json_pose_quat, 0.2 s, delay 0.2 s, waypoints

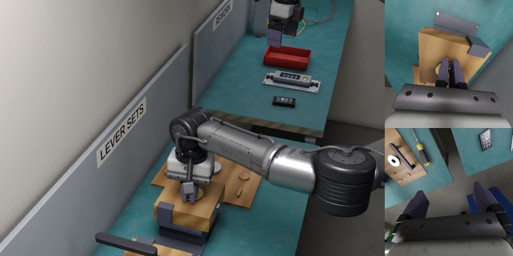R 516 38 314, 0 0 -100, 0 -100 0, 94. L 473 567 120, 0 0 -100, 94 34 0, 8. Camera -11 1336 861, 45 -72 -53, -84 -55 3
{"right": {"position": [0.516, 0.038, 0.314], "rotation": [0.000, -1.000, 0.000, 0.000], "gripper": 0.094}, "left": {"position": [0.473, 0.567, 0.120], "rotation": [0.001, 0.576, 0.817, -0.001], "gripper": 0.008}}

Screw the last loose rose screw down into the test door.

{"right": {"position": [0.516, 0.038, 0.313], "rotation": [0.000, -1.000, 0.002, 0.000]}, "left": {"rotation": [0.001, 0.881, 0.472, -0.001], "gripper": 0.000}}
